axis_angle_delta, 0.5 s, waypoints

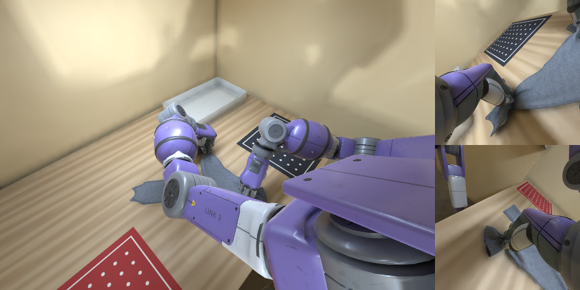R 344 93 18, 1 0 -100, -59 81 -1, 0, tips 15 38 125, 22 52 126, 4 53 126, -13 47 122. L 577 166 18, 1 -1 -100, -11 99 -1, 0, tips 15 -39 125, 21 -52 126, 2 -47 126, -13 -47 122. Base. Camera 80 335 596, 63 -27 -72, -38 -93 2

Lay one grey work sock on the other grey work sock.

right position: 0.2 3.6 11.3; rotation: -0.25 -0.18 -0.95 0.5; thumb: 0.5 4.1 -2.2; index: -0.4 -2.3 -1.2; middle: 0.1 -1.2 -0.7; ring: 0.0 0.0 0.0
left position: -2.2 8.2 11.5; rotation: 0.07 0.14 0.99 2.1; thumb: 0.5 -3.9 -2.1; index: -0.3 2.3 -1.1; middle: 0.3 1.1 -0.7; ring: 0.0 0.0 0.0
base: 0.0 0.0 0.0
